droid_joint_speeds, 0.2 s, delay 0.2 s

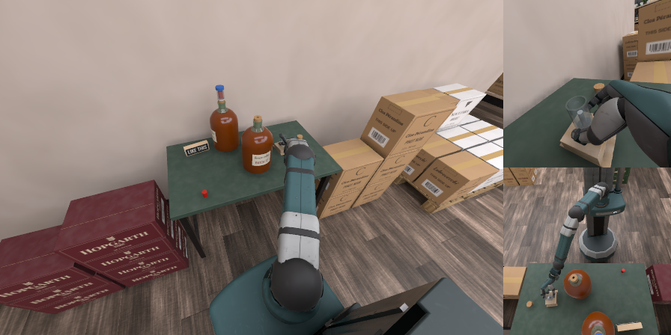R joints 38 74 58 -15 67, 741 -480 62, 82 7 -57, 9 -100 0, 27, tips 15 18 124, 15 76 126, 6 44 75. Torso joints 521. Camera 11 135 794, 61 -32 -72, -47 -88 0

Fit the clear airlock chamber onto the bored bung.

[0.00, 0.00, 0.00, 0.00, 0.00, 0.94, 0.000, 0.012, 0.000, 0.000, -0.020, 0.000, 0.000, 0.000, 0.000, 0.000]
